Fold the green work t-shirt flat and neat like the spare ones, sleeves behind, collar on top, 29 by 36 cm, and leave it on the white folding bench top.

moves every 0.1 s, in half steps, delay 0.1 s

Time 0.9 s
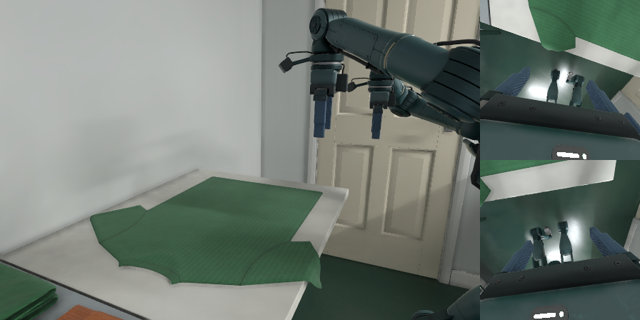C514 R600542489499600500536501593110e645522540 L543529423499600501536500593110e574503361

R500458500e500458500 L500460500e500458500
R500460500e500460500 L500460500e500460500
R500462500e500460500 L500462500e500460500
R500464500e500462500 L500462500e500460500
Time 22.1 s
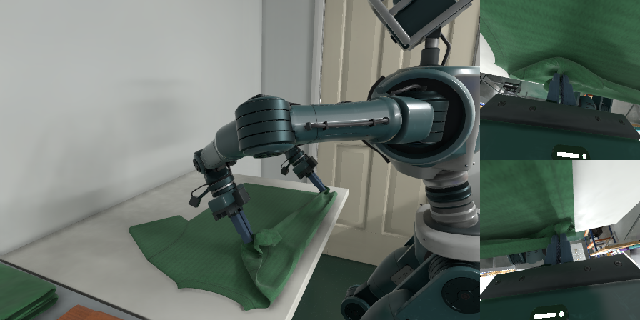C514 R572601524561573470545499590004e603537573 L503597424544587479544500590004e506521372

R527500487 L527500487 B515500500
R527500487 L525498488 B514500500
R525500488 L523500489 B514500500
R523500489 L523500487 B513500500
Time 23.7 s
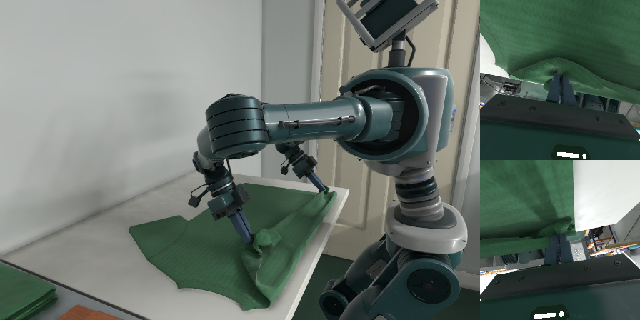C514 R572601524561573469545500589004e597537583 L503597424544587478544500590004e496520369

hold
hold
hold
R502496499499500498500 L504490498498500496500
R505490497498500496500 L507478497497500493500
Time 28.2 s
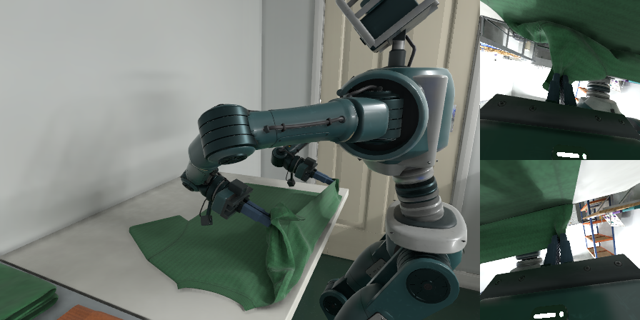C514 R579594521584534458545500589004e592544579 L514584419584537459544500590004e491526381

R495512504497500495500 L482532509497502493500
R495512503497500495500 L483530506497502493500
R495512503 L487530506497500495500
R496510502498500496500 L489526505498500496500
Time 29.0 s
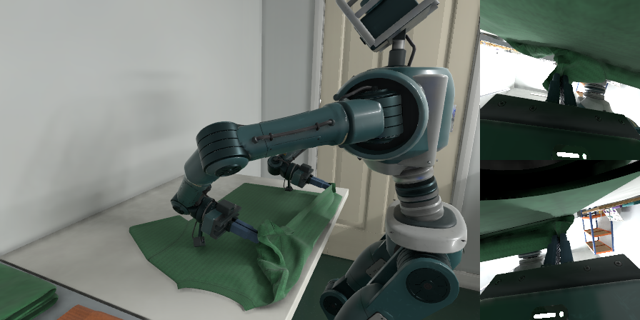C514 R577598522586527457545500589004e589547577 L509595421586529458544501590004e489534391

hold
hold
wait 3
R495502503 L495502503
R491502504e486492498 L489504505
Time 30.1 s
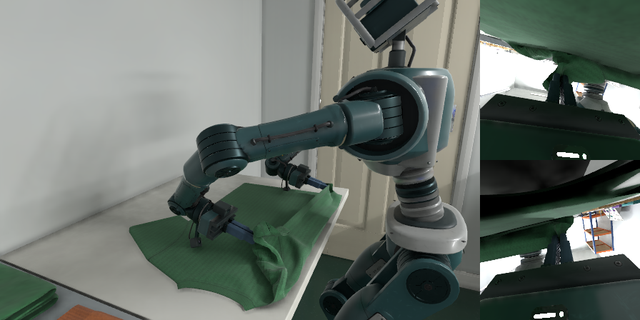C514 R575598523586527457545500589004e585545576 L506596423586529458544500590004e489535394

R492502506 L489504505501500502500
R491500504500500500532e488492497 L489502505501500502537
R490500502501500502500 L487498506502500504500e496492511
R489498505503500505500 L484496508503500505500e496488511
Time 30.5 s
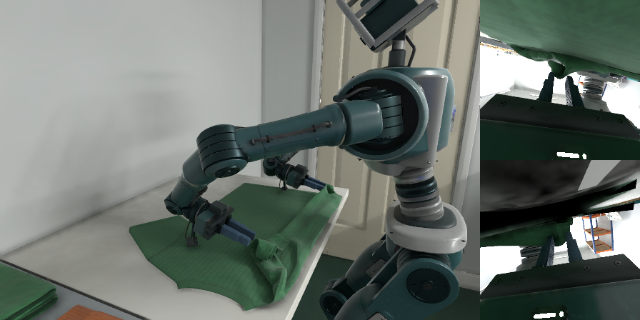C514 R573599524586527457545500589032e583544576 L503596424585531458544500590031e489535396

R484496508502500508500 L480496509504500509500
R478492510504500509500 L475494512505500511500
R473488513506500513500 L467488515507500514500
R466484516509500518500 L460482519509500520500
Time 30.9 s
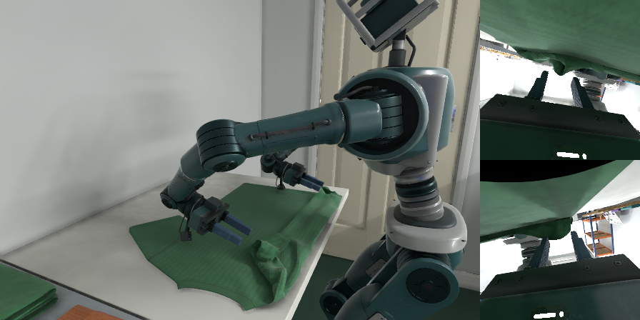C514 R569597526584533458545500589042e583542576 L499595426583538459544500590045e488532397

R460478519511500523500 L453476522512500525500
R453470522513500527500 L449470524514500529500
R449464524514500529500 L448462525515500531500
R448460525515500531500 L448458525515500533500e498450492
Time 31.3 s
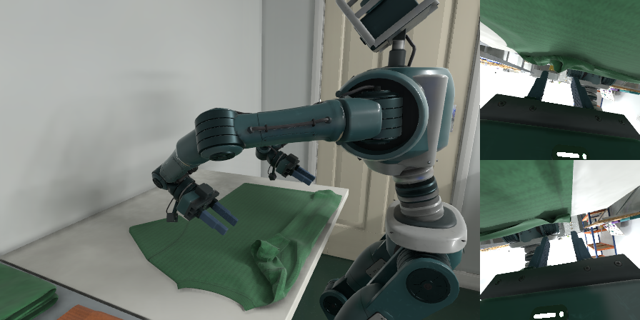C514 R560592530577551461545500589042e583534578 L489589431574556464544500590045e488525396

R457462521514500529500 L457458521515500531500
R466466516513500527500 L467460515513500527500
R480480509509500518500 L482474509508500516500
L493492503
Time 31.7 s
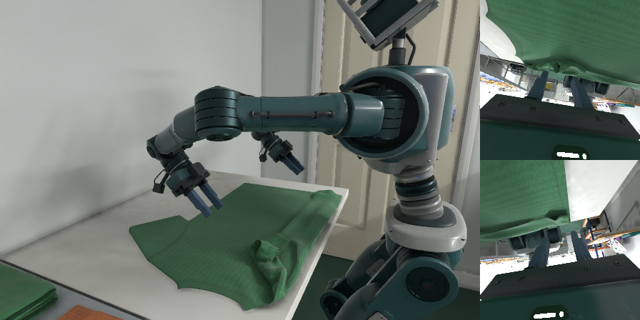C514 R551584534564569467545501589042e584527579 L480581435561574471544500590045e488516393

hold
L500500500500500500500
hold
hold
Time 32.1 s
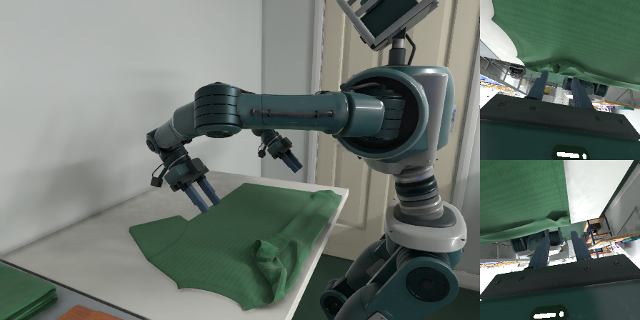C514 R551584535564570467545501589042e584527580 L480580435560575471544500590045e488516393

L505502497497496504500
L511502495496492506500
L514500493494488510500
L514500493493486512500
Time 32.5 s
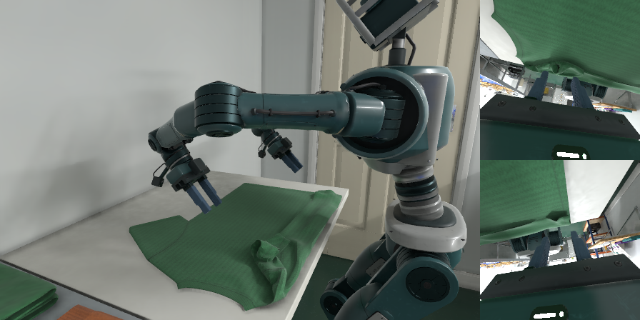C514 R551584535564570467545501589042e584527579 L481580435559576472540503592045e489515390

L518500491491484513500
L522500490489482514500
L523500489490480516500
L523500489491476518500
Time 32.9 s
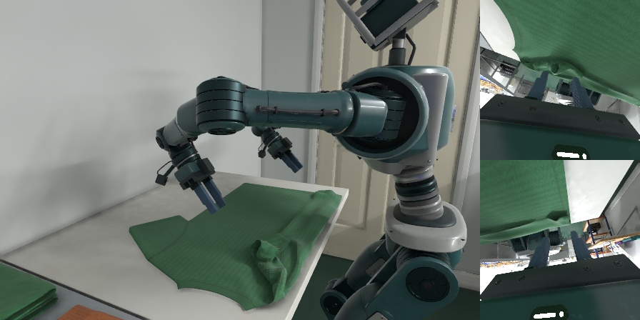C514 R551584535564570467545501589042e584527579 L485580433554580473528513595045e491513384

L525500488489474519500
L527498487488472517500
L529500486488472517500e518482467
Re498494501 L531500485487470519500e518484467
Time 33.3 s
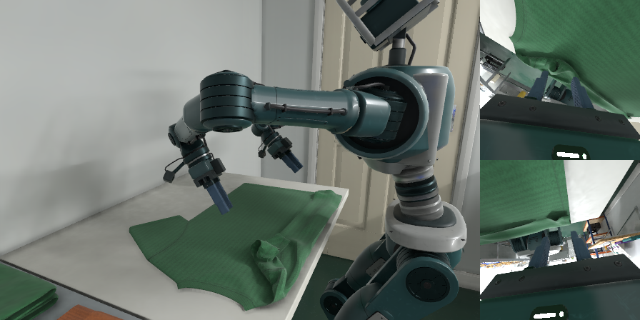C514 R551584535564570467545501589042e584528580 L491580430548585477506523597045e494510376

L532498487489468519500e519492465
R500498500 L531498485489466519500e520490464
L531502485491468518500e520498464
L532502487491468518500e520502464
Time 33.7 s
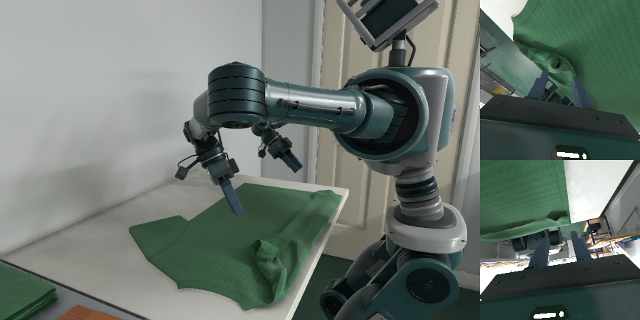C514 R551584534564570467545501589042e584527580 L498580427540589480480530593045e498509369

L531504485491466518500e521500466
L529508486493464517500e522500467
L527512487494466516500
L527514487494466516500
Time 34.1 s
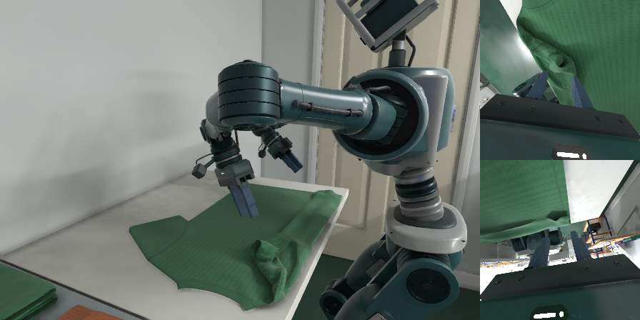C514 R551584535564570467545501589042e584527580 L504582424533593484453530583045e502509361

L527516487494466516500e521524470
L526516490493468514500e518526472
L523518489495470513500e517518476
L522518490497472512500
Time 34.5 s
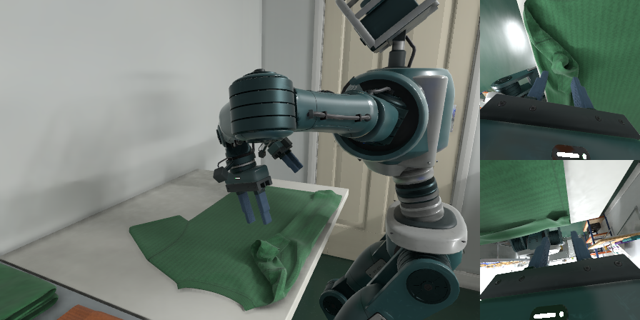C514 R551584535564570467545501589042e584526580 L510585421525596488432527568045e506513356

L520518491497474512500
L518516491498476510500
L517516494498480510500
L515514495499482507500e511516486
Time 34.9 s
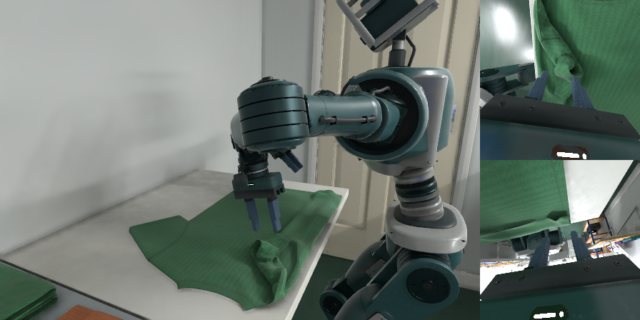C514 R551584535564570467545501589042e584527580 L514589419519598490418521553045e509516352

L511512495499484507500e511514486
L508508494501486506500e513508490
L505504497e507508497
L502502499500498500500e502504499
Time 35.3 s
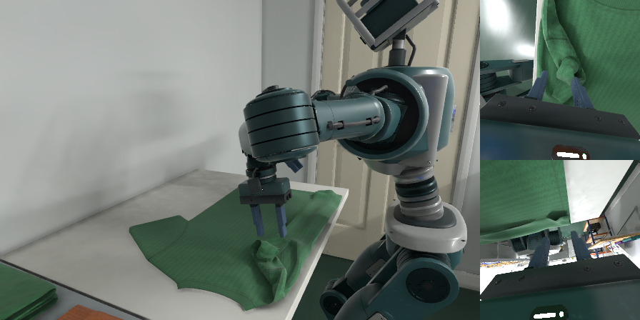C514 R551584535564570467545501589042e584527580 L516591418516598492412517544045e511518350

L500500500
hold
L500502500
L501506502
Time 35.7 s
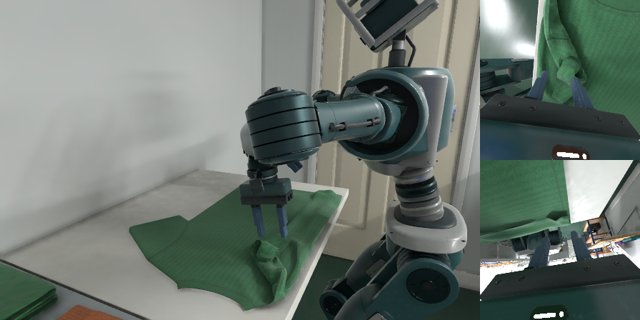C514 R551584535564570467545501589042e584527580 L516591418516598492412518543045e511518350

L503512501499500503500
L503518501500500504500
L504524503503500505497
L504526505504500505500
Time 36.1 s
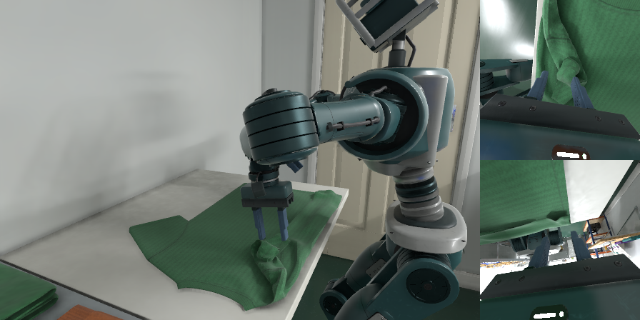C514 R551584535564570467545501589042e584527580 L516594419514599492411516543045e510519351

L504528505503500505500
L504526505503500505500
L506524504503500505500
L505520502
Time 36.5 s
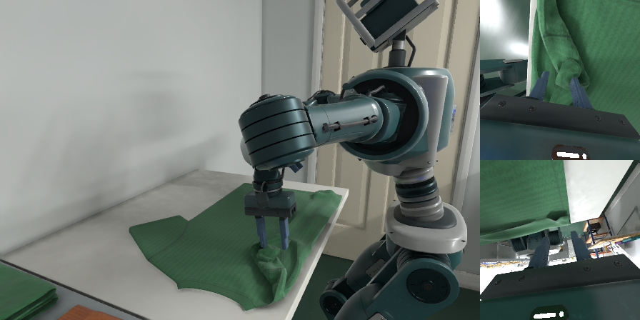C514 R551584535564570467545501589042e584527580 L517600420510599495411512544042e509521352

L503516501501500502500
L500508500501500502500
hold
hold
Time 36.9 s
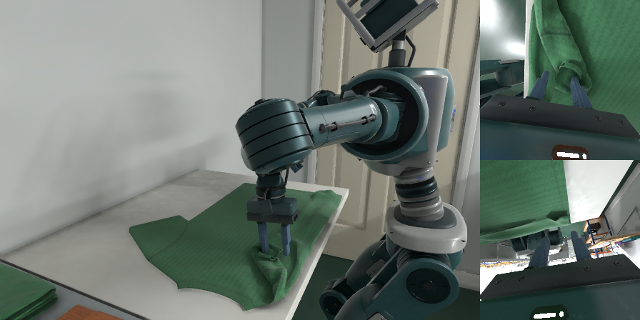C514 R551584535564570467545501589042e584527580 L518602420508600495411510544042e509521352

hold
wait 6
L500502500
L500506500502500504500
Re500498500 L500510500503500505493e506512495
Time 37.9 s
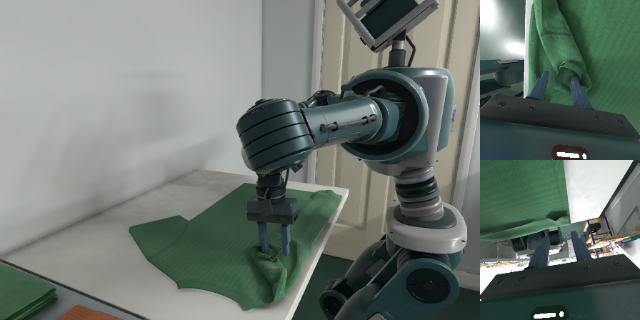C514 R551584535564570467545501589042e584527580 L518603420507600496410508544042e509521352

L498508501
L495504503501500502488
L493502503
L493502503500500500494
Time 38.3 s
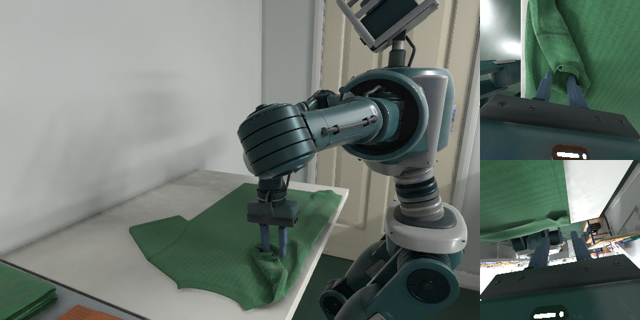C514 R551584535564570467545501589042e584526580 L517604420505600497410506544030e509523352

L493500503
L495500503500500500494
L495500503
L493500503500500500494
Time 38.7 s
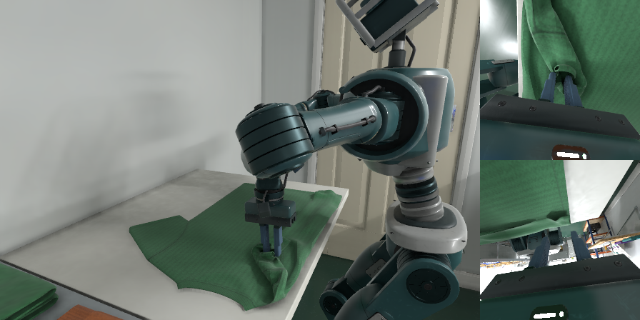C514 R551584535564570467545501589042e584526580 L516604421505600497410506544018e509523352

L493500503
L495500503500500500494
L495500503500500500494
L495502503
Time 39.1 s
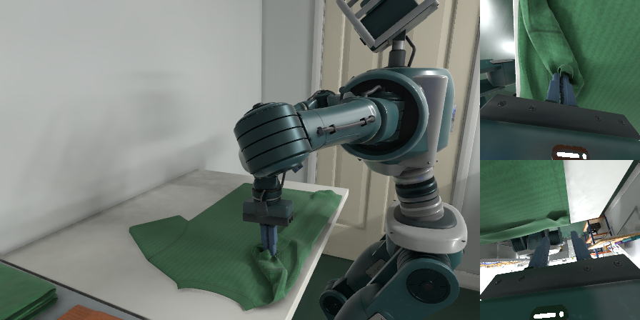C514 R551584535564570467545501589042e584526580 L515604422506600497410506544004e508522353

hold
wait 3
L500498500
L500492500499500498500
L498484501497500495500
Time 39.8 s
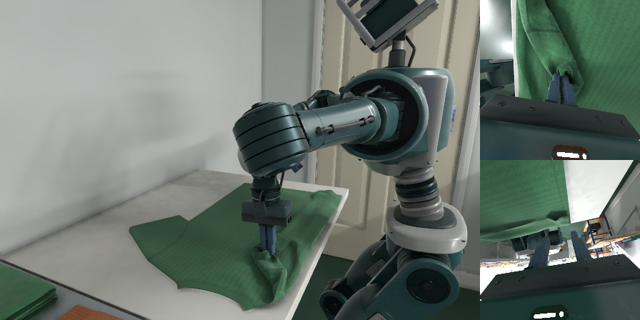C514 R551584535564570467545501589042e584526580 L514604422506600497410507544004e508522353

L496476502497500493500
L495472503496500491500
L490472502495500489500
L488474503493500486500
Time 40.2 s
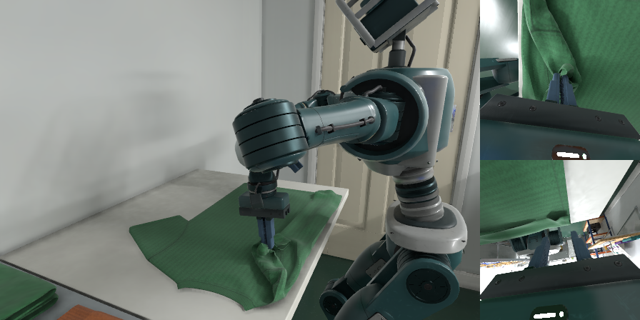C514 R551584535564570467545501589042e584526580 L513599422511599494411513544004e507520354

L485474505492500484500
L480476505491500482500
L473478508490500478500
L468482513488500475500
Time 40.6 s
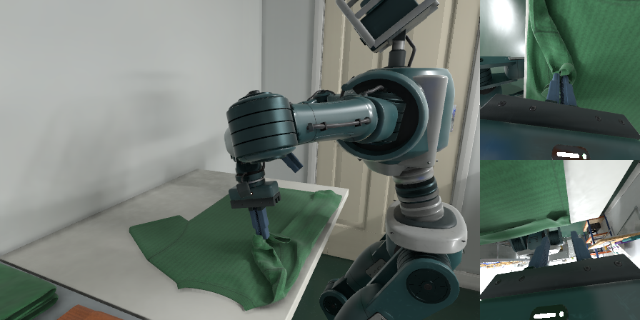C514 R551584535564570467545501589042e584526580 L509593423523596488413526542004e503518359

L467490514489500477500
L467496514489500477500
L468502513490500478500
L471508514491500480500e472502549
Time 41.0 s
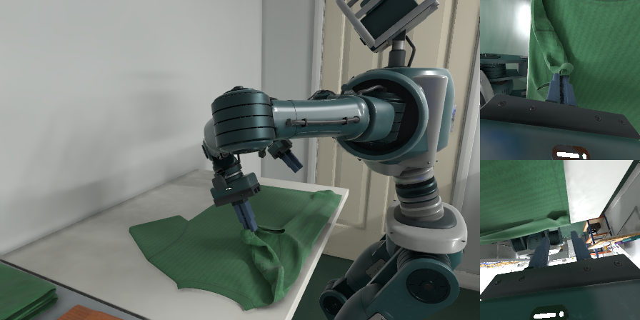C514 R551584535564570468545501589042e584526580 L502591426540589480420545539004e496518369

Re500502500 L472512511491500482500e476504547
L474514510492500484500
L477516509493500486500
L480516509494500487500
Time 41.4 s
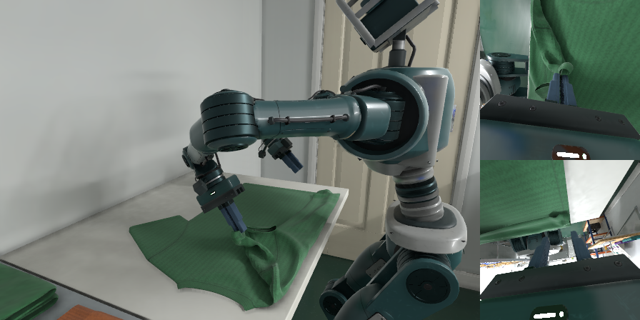C514 R551584535564570467545501589042e584527580 L497594429552582474427558536004e492520379

L484518508496500491500
L487514506497500493500
hold
L498502501
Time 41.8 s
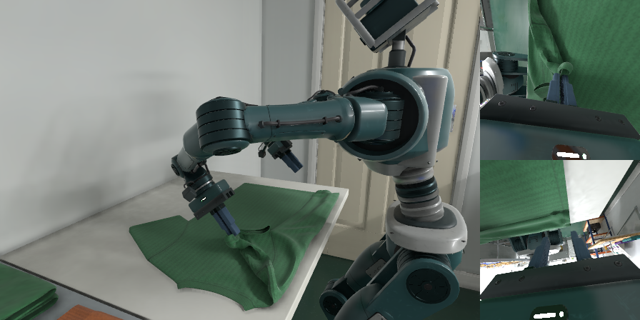C514 R551584535564570467545501589042e584527580 L494597430557577472431564534004e490523384

hold
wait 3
L500498500
L506488499
L515478499
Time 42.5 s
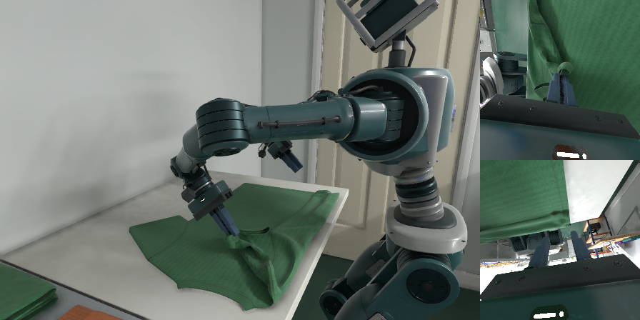C514 R551584535564570467545501589042e584527580 L494597430557577472431564534004e490522383

L526468499502500504500
L534460497503500505500
L540454496503500505500
L547452496503500505500
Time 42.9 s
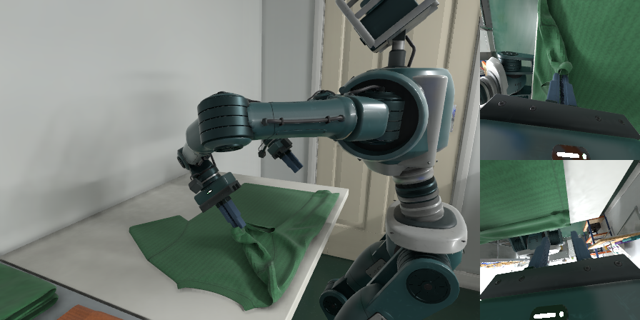C514 R551584535564570467545501589042e584527580 L500589430554579473429561535004e493518377

L552452493503500507500
L553454490504500509500e520476464
L554456488504500509500e522476463
L553460486503500507500
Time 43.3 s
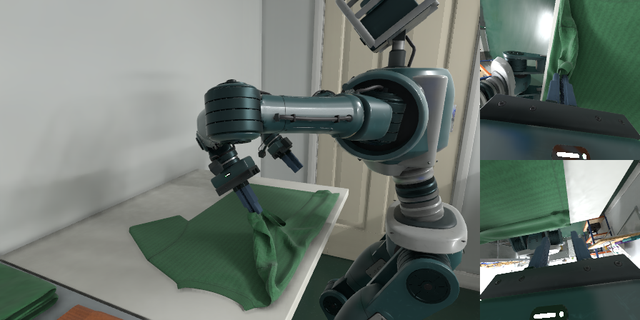C514 R551584535564570467545501589042e584526580 L511579428549583475425555537004e497513369

L549466488503500507500
L545472487503500507500
L535480490503500507500
L527484492503500505500
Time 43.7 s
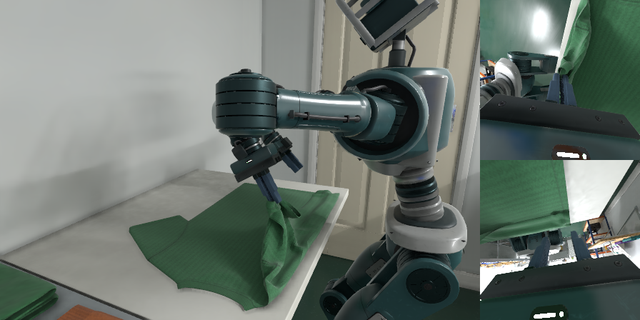C514 R551584535564570467545501589042e584526580 L521573425544587477422549538004e501512363

L515492495
hold
L500500500
hold
hold
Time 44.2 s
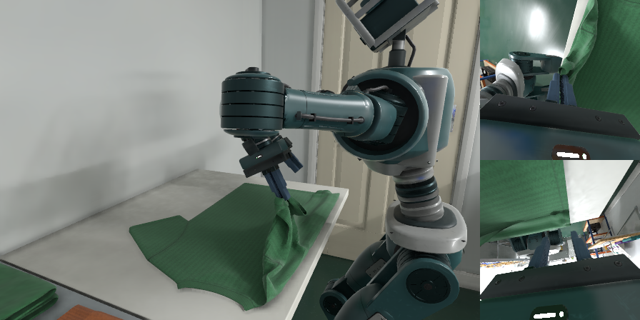C514 R551584535564570467545501589042e584526580 L523571424542588478421548539004e502512362

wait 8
L508498494499500498500
L515496486497500495500
L524494480498500490500
L528494476496500486500
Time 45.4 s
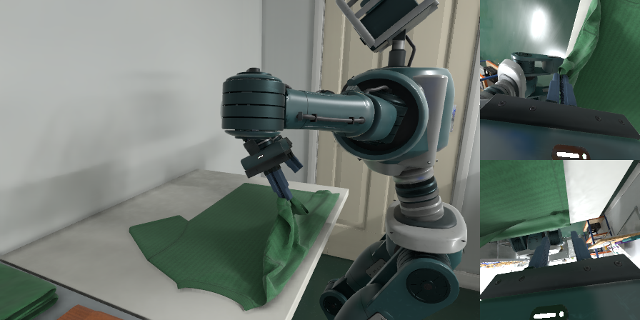C514 R551584535564570467545501589042e584526580 L526571422545587477422550538004e503513360

L533492471493500486500
L536492469491500486500
L535492470493500486500
L531494472494500487500
